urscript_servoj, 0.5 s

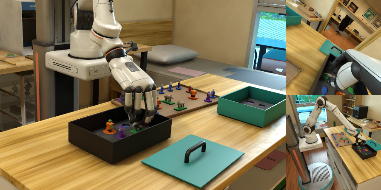R joints 34 30 107 -104 -23 92, 637 -274 903, 4 -1 -100, 100 -5 4, 23, tips 21 44 177, 34 88 178, 9 89 178, -14 58 92, -31 57 82. Torso joints 559. Base. Camera 1317 -1050 1314, -62 72 -31, 74 67 6
servoj([0.5867, 0.5260, 1.8746, -1.8145, -0.4019, 1.6093])
rq_move(213)
set_thumb([0.021, 0.044, 0.177])
set_index([0.034, 0.088, 0.178])
set_middle([0.009, 0.089, 0.178])
set_ring([-0.014, 0.058, 0.092])
set_little([-0.031, 0.057, 0.082])
set_torso([0.559])
set_base([0.000, 0.000, 0.0000])

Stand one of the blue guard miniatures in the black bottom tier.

servoj([0.5722, 0.3897, 1.9374, -1.9422, -0.5097, 1.7291])
rq_move(212)
set_ring([-0.014, 0.057, 0.093])
set_little([-0.030, 0.055, 0.084])
set_base([0.000, 0.000, -0.0005])
